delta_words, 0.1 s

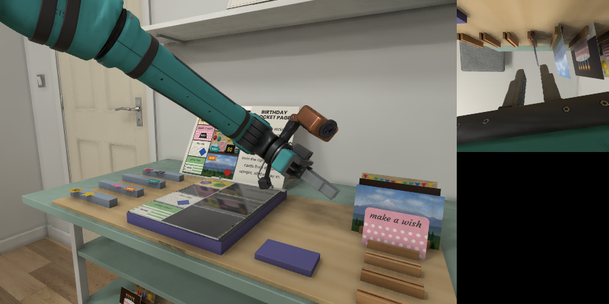R 211 185 535, 70 47 -54, 50 22 84, 24. Camera 288, 0 19 98, 100 0 0

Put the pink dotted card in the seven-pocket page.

R right 33 down 21 near 18 tipnear 2 ccw 1 tipright 2
